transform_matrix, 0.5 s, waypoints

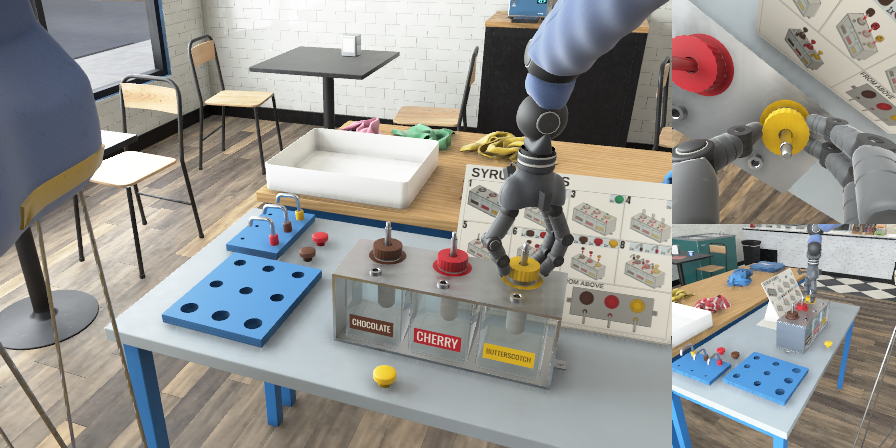R 507 -727 183, 0 0 -100, 44 -90 0, 47, tips 0 -35 176, 15 35 178, -15 34 178. Base. Camera -485 -648 727, 87 23 -44, 24 -97 -2
matrix: 0.897 0.441 -0.002 0.507 0.441 -0.897 -0.002 -0.727 -0.003 0.001 -1.000 0.183; gripper: 0.047; thumb: 0.000 -0.035 0.176; index: 0.015 0.035 0.178; middle: -0.015 0.034 0.178
base: 0.000 0.000 0.000

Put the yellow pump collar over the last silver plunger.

matrix: 0.768 0.641 -0.003 0.507 0.641 -0.768 -0.001 -0.727 -0.003 -0.001 -1.000 0.182; gripper: 0.059; thumb: 0.000 -0.041 0.176; index: 0.015 0.040 0.178; middle: -0.015 0.040 0.178
